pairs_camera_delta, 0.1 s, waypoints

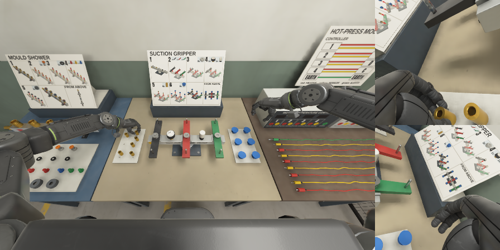R 327 -41 567, 0 61 79, -64 -61 46, 40, tips 13 13 105, 20 65 105, 5 66 105, -8 33 55, -18 32 50. L -307 41 745, 0 61 79, -71 56 -43, 11, tips 13 -28 105, 20 -52 105, 5 -51 106, -8 -34 54, -18 -33 49. Base. Head 0 52. Camera 648, 0 -61 -79

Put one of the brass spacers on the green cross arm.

R: position x=+0 y=+0 z=+1 rotation rx=+0.0 ry=-0.1 rz=-0.3 grip=+1 thumb thumb_x=+0 thumb_y=+0 thumb_z=+0 index index_x=+0 index_y=+1 index_z=+1 middle middle_x=+0 middle_y=+0 middle_z=+0 ring ring_x=+0 ring_y=+0 ring_z=-1 little little_x=+0 little_y=+0 little_z=+0 | L: position x=+0 y=-1 z=-2 rotation rx=+0.1 ry=-0.5 rz=-0.2 grip=-11 thumb thumb_x=+1 thumb_y=-10 thumb_z=-3 index index_x=-1 index_y=+5 index_z=-2 middle middle_x=+0 middle_y=+7 middle_z=-3 ring ring_x=+0 ring_y=+0 ring_z=-2 little little_x=+1 little_y=-1 little_z=-2 | base forward=+0 left=+0 turn_left=+0.0 | head pan=+0.1 tilt=-0.1
